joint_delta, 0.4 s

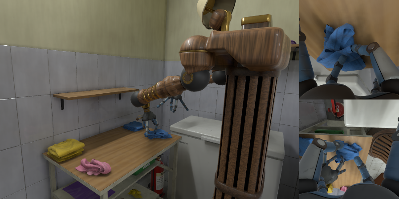R joints 85 86 -95 123 84 -81 -97, 540 -434 219, 8 9 -99, -71 70 0, 50, tips 0 -35 179, 146 0 158, 0 35 179, -145 0 158. L joints -9 69 -86 54 85 -82 -98, 637 -243 45, -24 -9 -97, 91 33 -26, 28, tips 0 23 179, 146 0 158, 0 -24 180, -145 0 158. Torso joints 381. Base. Camera -207 993 592, 57 -80 -17, -81 -58 3

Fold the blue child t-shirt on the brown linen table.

R500500500500500500500501t500500500i500500500m500500500r499500500 L503498499510497501507483t500492500i499500500m500510500r500500500 B500500500
